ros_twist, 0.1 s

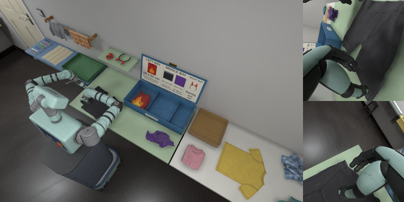R 329 158 113, 2 -8 -100, -30 95 -8, 44, tips 13 11 104, 18 67 105, 3 67 105. L 468 298 113, 37 -3 -93, 9 100 0, 43, tips 12 -12 104, 18 -67 105, 3 -67 106. Base. Camera -83 -767 1385, 48 28 -83, 51 -86 1

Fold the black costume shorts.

right_twist: {linear: {x: 0.004, y: 0.027, z: -0.013}, angular: {x: 0.00, y: -0.01, z: -0.09}}
right_gripper: {position: 0.044}
right_thumb: {thumb_x: 0.000, thumb_y: 0.000, thumb_z: 0.000}
right_index: {index_x: 0.000, index_y: 0.000, index_z: 0.000}
right_middle: {middle_x: 0.000, middle_y: 0.000, middle_z: 0.000}
left_twist: {linear: {x: 0.025, y: -0.006, z: -0.015}, angular: {x: 0.01, y: 0.06, z: 0.00}}
left_gripper: {position: 0.043}
left_thumb: {thumb_x: 0.000, thumb_y: 0.000, thumb_z: 0.000}
left_index: {index_x: 0.000, index_y: 0.000, index_z: 0.000}
left_middle: {middle_x: 0.000, middle_y: 0.000, middle_z: 0.000}
cmd_vel: {linear: {x: 0.000, y: 0.000}, angular: {z: 0.00}}
